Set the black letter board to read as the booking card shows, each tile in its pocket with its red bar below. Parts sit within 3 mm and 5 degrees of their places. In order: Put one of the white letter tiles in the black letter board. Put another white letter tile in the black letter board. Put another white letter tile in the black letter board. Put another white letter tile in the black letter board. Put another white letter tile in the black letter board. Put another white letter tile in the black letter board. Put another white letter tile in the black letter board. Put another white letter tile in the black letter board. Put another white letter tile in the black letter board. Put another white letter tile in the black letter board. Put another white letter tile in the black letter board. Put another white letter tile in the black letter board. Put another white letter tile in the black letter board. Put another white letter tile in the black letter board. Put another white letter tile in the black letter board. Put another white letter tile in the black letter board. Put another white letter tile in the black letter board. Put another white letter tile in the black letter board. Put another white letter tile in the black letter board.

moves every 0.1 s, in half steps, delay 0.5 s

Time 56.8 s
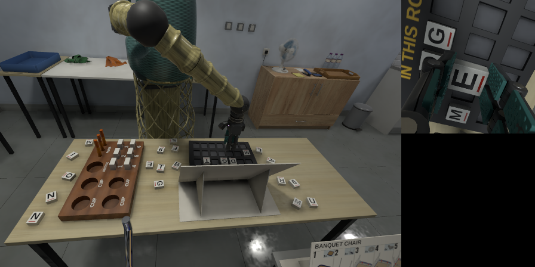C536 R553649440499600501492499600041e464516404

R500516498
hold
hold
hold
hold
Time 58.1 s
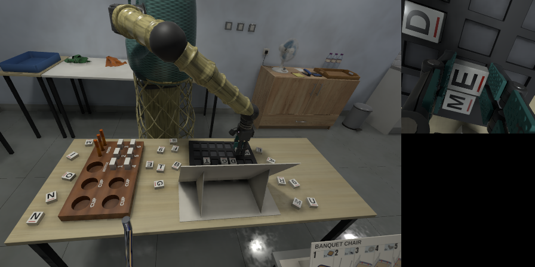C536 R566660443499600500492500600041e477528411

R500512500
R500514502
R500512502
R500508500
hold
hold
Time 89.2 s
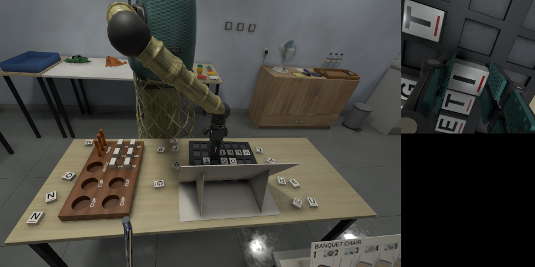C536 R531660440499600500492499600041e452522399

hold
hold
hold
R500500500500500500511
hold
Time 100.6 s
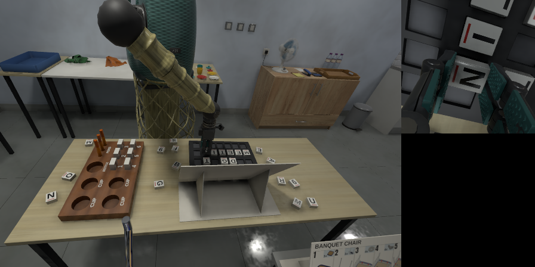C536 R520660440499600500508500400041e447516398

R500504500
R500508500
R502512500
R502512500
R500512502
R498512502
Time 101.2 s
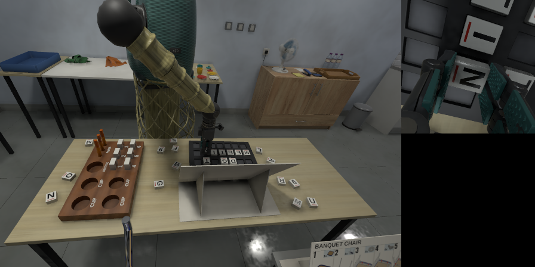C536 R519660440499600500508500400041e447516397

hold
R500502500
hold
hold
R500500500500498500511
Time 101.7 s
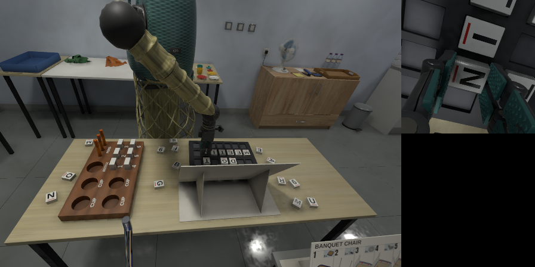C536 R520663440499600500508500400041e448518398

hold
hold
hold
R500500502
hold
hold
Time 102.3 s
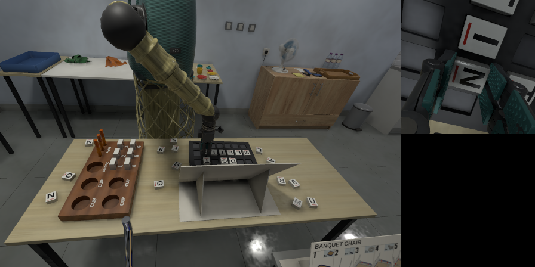C536 R520664440499600500509500400041e449518398

R500500500
hold
R500496500
R498480500
R494464500500504500500e482474496
R478454496500510500500e464468492
R458456490500520500506e446466487
R430474481502532500500e426474483
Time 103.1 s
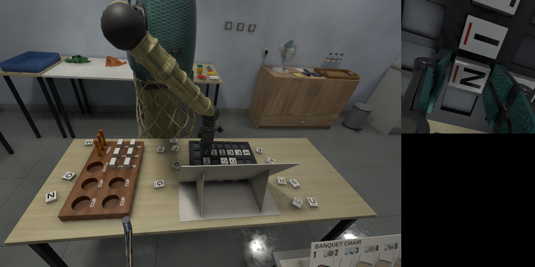C536 R520664440499600500509500400052e449518398

R408490471502542500500e410484481
R396500459500552502500e390498479
R395500447500558502500e378500483
R401500433500562500500e374500489
R409500423500562500500e376496495
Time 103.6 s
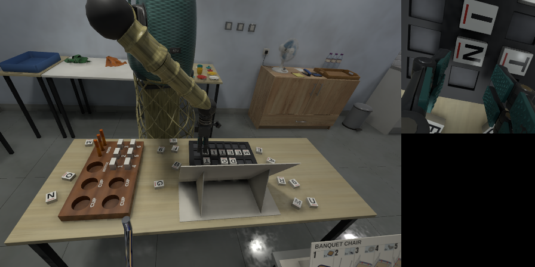C536 R513654438500600500498500400058e441512396

R421500411500562502500e390500501
R431500403500562502500e400500505
R447500397498558502500e420502507
R459500398498554500500e440504507
R471500406500548500500e460506506
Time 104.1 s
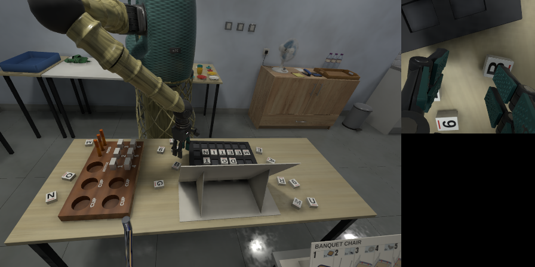C536 R486654424500600500448500414058e411510392

R481502416500540500500e474508504
R489518438498528502500e490518500
R494530456498518502500
R498532476498510500500
R500528490498504500500
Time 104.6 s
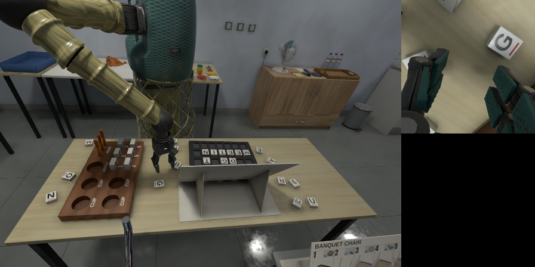C536 R470654398499600501411500454058e387511393

R500516500
hold
hold
hold
R500512500
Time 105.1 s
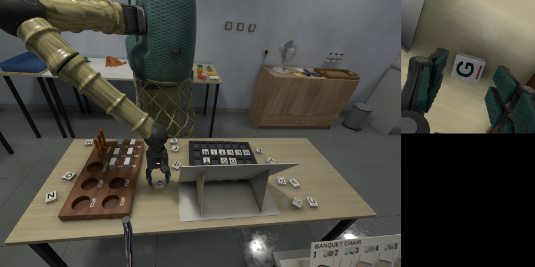C536 R467661385499600500404499473058e385516393

R502524500500498498500
R502528500
R500522500e504520498
R500512502e496514500
Re498504500
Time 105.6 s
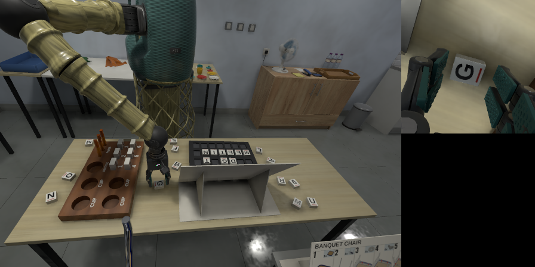C536 R467662385499600500404499473058e385516393

hold
R502498500500500500476
hold
R500498500
hold
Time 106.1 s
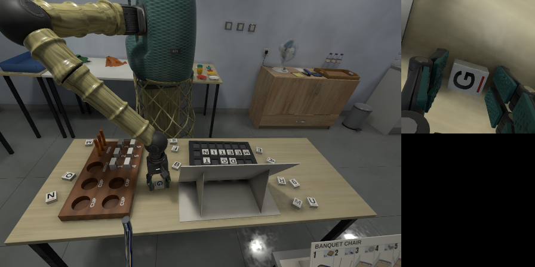C536 R467667385500600500404500472058e386520392

hold
hold
R500480500
R500460502500502500490
R504440508500506500500e482464506
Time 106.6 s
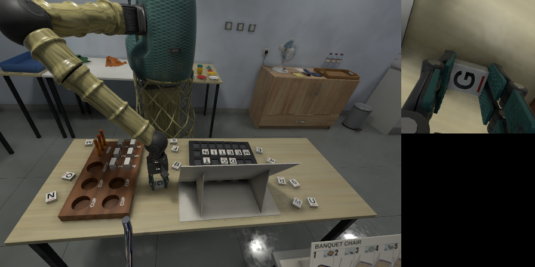C536 R467667385499600500404500472041e386520392

R506434520500512500500e480462508
R512450532500524502500e494470504
R517476550502538502500e510488500
R525492566502550500500e520498498
R533500576502560500500e526506494
R539500582500568500500e536512492
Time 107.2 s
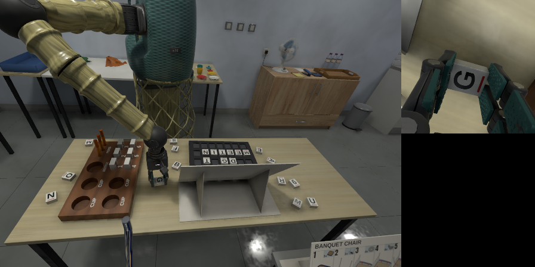C536 R467660386500600500403500474041e384515393

R547498585500572500500e544520492
R551502587502572500500e546528493
R557498581502572500500e550530493
R561500575500574500500e554534493
R565500575500574500500e562538495
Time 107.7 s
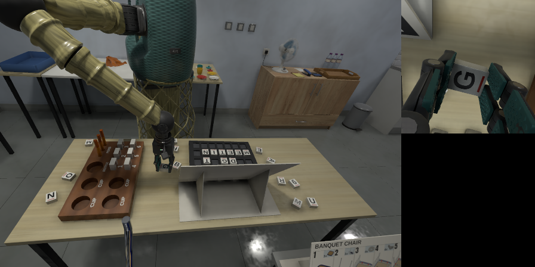C536 R473653400499600501401499512041e386512393

R569500569500572500500e566538497
R569500561500568500500e564538499
R563502551500558498500e556534501
R554504541500548498500e548530501
R538518528500536498500
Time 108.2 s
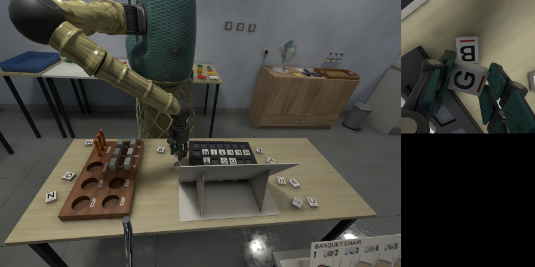C536 R487652421499600500430499572041e399519391

R526528518500524500500
R514534510500512500500
R504530502e506528502
R500516500e496516500
hold
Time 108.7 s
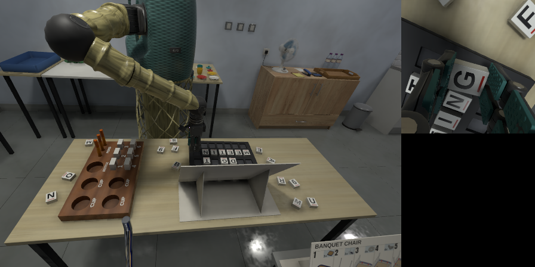C536 R506653437499600500485500599041e418530391

hold
hold
R502504502
R500508502
R500512500
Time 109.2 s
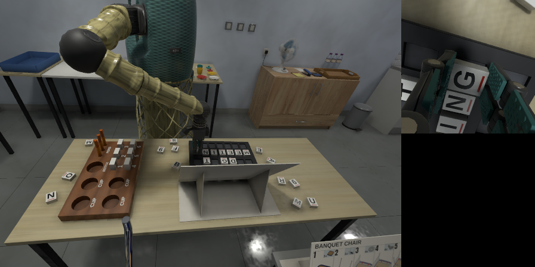C536 R508660439499600500493500600041e421535391

R500512500
R500512500
R502512500
R502508500
R500502502
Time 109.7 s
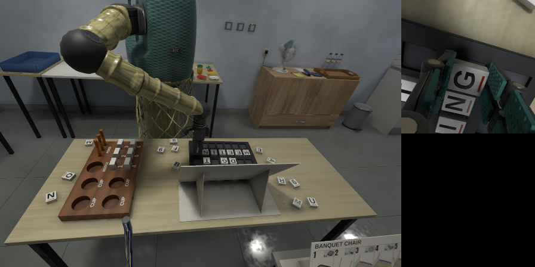C536 R508661439499600500493500600041e421535391

hold
hold
R500500500500500500511
hold
hold
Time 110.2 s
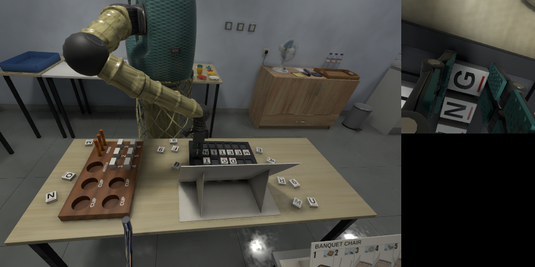C536 R508664439499600500493500600041e422537392

hold
hold
hold
R498480500
R490460500e476478496
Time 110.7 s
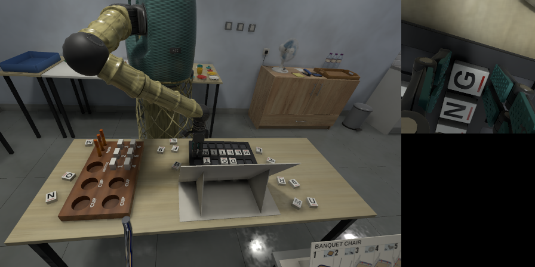C536 R508664439499600500493500600052e422537392

R466450496
R438450489500498500506
R410454483500496500500
R392460481502496500500e382456501
R382466481e370466509
R378470481500496502500e370470517
R378474483500496502500e368470525
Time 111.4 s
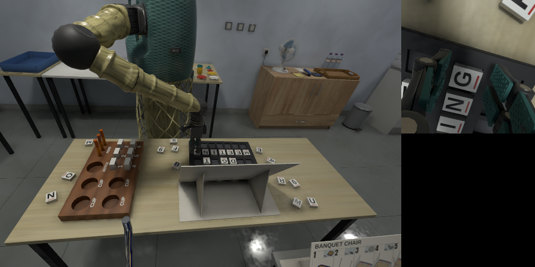C536 R503656438500600500492500600052e417533391

R378474485500496502500e366472535
R378472487e358468542
R378470489e355472554
R380470491e355478566
R382470493500498502500e355488580
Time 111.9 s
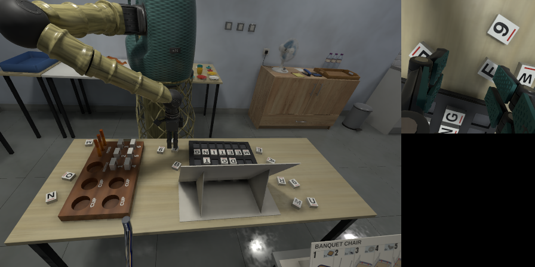C536 R473646433500600500489500599058e386521392

R392470497e365494587
R402472499e371504593
R410474499e385518597
R420476499e397526597
R428478499e405536599
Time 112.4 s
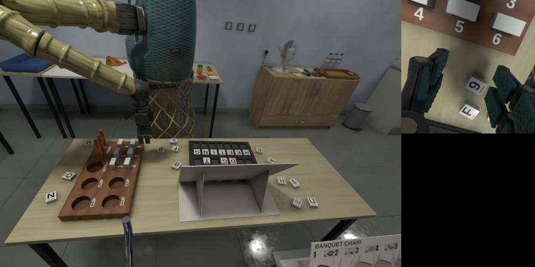C536 R440638430500600500487500599058e346514406

R430480501e407552609
R432482503500502502500e417568615
R436486505
R436486503e439576615
R434488503e451562613
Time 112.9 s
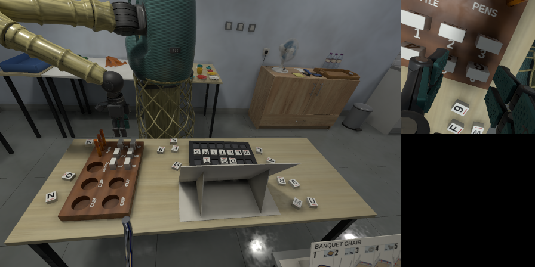C536 R416631430501600501486500599058e311517433

R424492509e457556624
R416498513500498502500e461554636
R410508517500496502500e468550640
R406532527500494504500e476542640
R410558537500492502500
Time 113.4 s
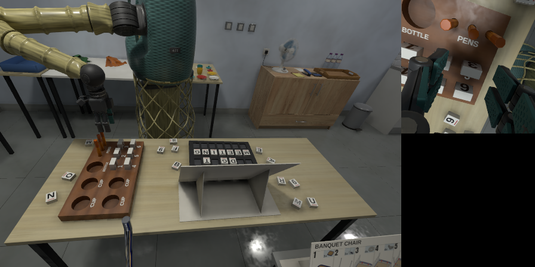C536 R398626431501600501487499599058e289536465

R426582543500490502500
R446592543500490502500e495500568
R462590538500492502500e498498540
R472580530500492502500e500500520
R480568522e500502508
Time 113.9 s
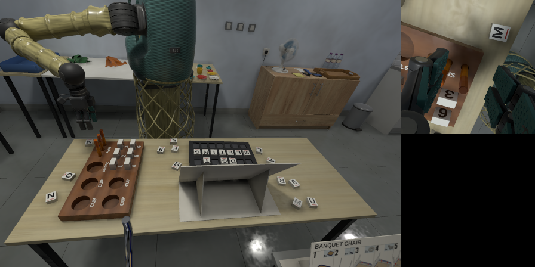C536 R373632438500600501483499598058e279551509

R488556514e500504498
R494542508500498500500e500504494
R498530502
R500514500
hold
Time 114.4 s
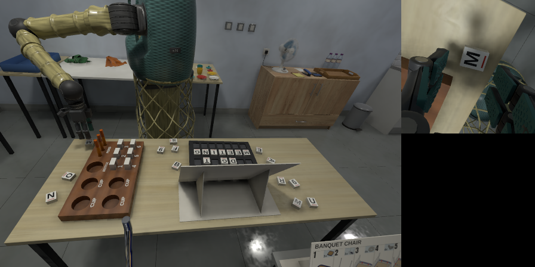C536 R363653447499600502475498597058e279551519

R500498502
hold
hold
R502512500498500500500
R500524500
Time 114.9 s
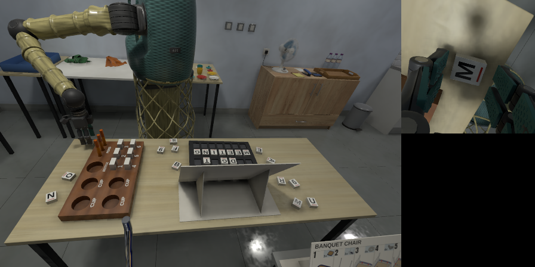C536 R361661448499600502474498597058e279552517

R500524498
R502518500
R502510500e502506496
Re502506502
hold
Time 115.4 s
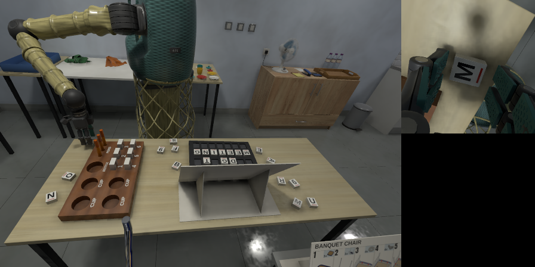C536 R361663449499600501474499597058e279552517

R500500500500500502476
R500500500
hold
hold
hold
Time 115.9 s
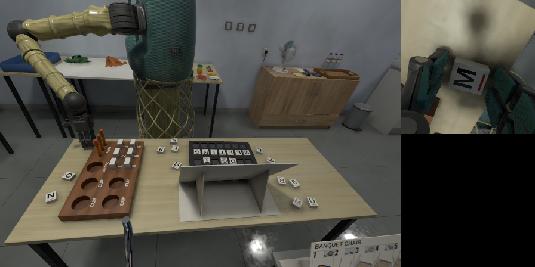C536 R361667449499600501474499597058e279553515

hold
R502478500
R502452500500500500490e498494526
R506430496e498494530
R510414486500502500500e498490518
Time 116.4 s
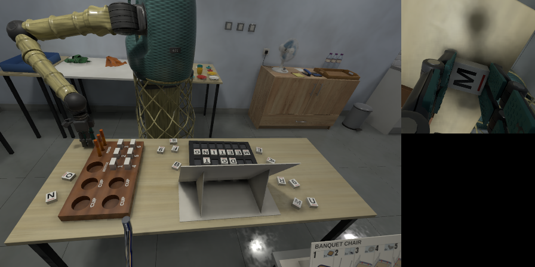C536 R361667448499600501474499597041e279553514

R520400470500506500500e498492498
R531392454500508500500e502498470
R541392444500510500500e503496442
R555400441500510500500e505492412
R579420451502510502500e511484374
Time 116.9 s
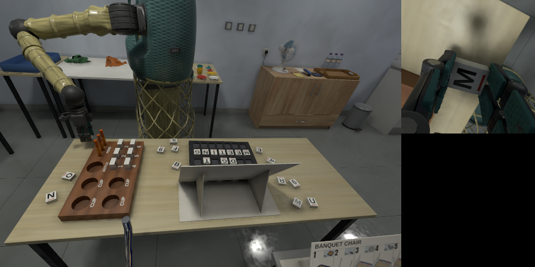C536 R362655448499600501475499597041e279552519

R602442465502508500500
R606466483500506500500
R602486499
R596494507500502498500
R588502509
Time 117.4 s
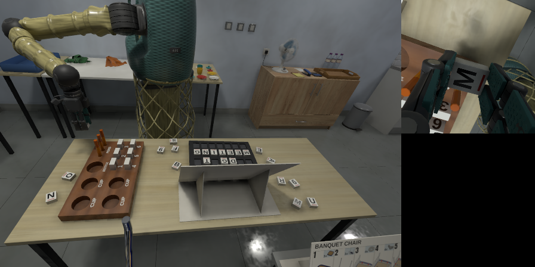C536 R372628434499600500483500599041e279551510

R582506511
R580508513
R580510513500502498500e587424375
R580512515e601426377
R580510515e605444389
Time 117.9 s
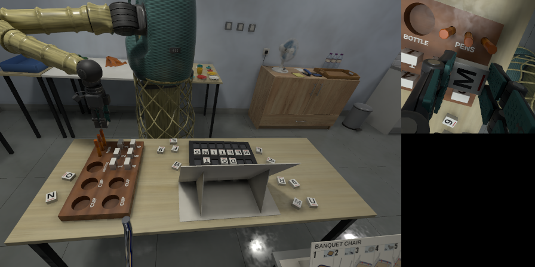C536 R399622432498600500487500599041e287537470

R586512517e613464395
R592514517502500498500e623476399
R596516517e633482405
R604516519e637494413
R610516521e643502422
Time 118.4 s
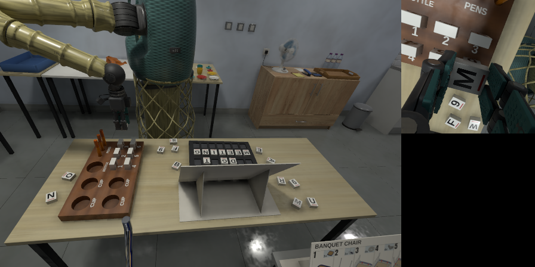C536 R420625434499600500488500599041e309518435

R618518521500502498500e653510430
R626520521e657518440
R628520523e655522452
R628520523e650522464
R630520523e646524474
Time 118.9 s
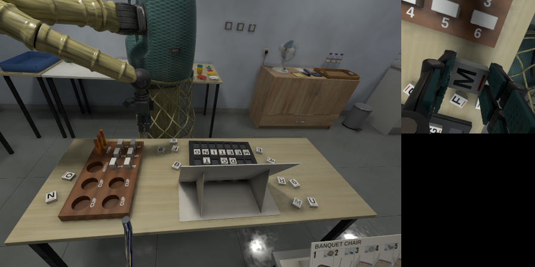C536 R446629439499600500488499599041e343512408

R630520523e644532486
R630520523500502498500e638528494
R628520523e630532501
R628520523e628530509
R630520523e624530515
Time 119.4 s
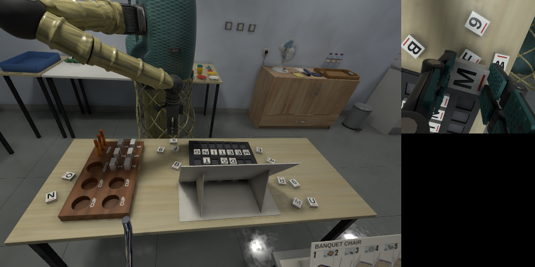C536 R479635444499600500489500599041e385516393

R630520521e618534521
R630520521e616532525
R630520521500502498500
R628522523e606538537
R628522523e600542541
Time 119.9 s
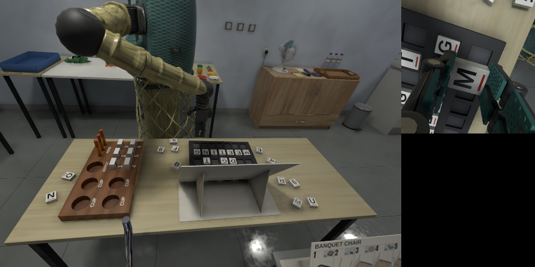C536 R513640450499600501490499600041e422523391

R624524521e596540545
R612528519e589534547
R598530517e576536545
R578532513498502496500e558538539
R560536511e544536532
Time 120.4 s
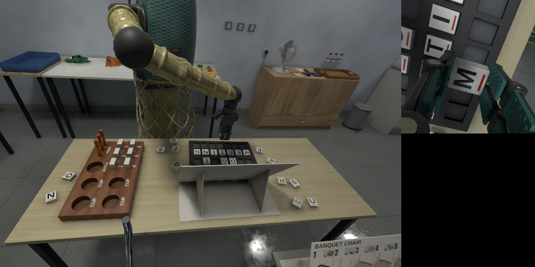C536 R547646456498600501491499600041e454532399

R536538504
R516536502
R506522500
hold
hold
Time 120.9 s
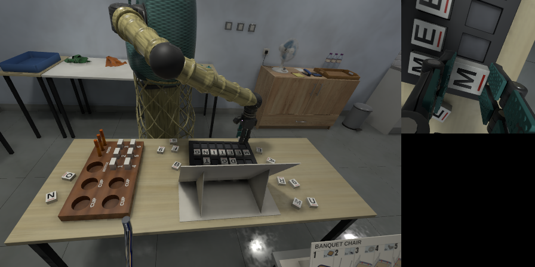C536 R573654460499600501492499600041e475542411

R498504500
R498508500500498500500
R500512500
R500512500
R500514500e498516502
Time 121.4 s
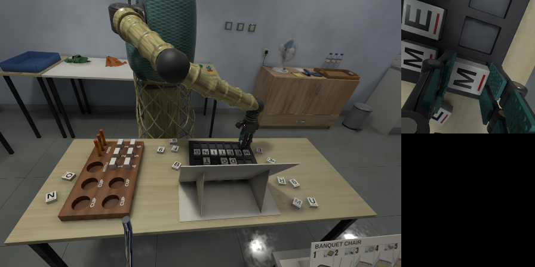C536 R576660460500600500492500600041e480547415

R500512500
R500508500
hold
hold
R500502500500500500511
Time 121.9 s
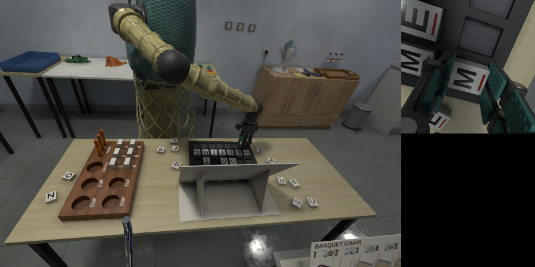C536 R576663460500600500491500600041e480548415

hold
hold
hold
hold
hold
R498480498
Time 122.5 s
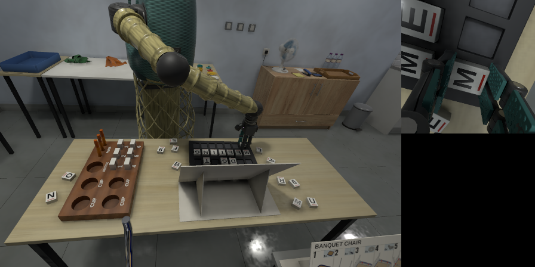C536 R576664460499600500491500600042e480550415

R492458494
R474444480500496500500e472458474
R452444465500490500500e450456461
R431448445500484500500e427458451
R413454433502482502500e411456447
R403462429502482502500e403456449
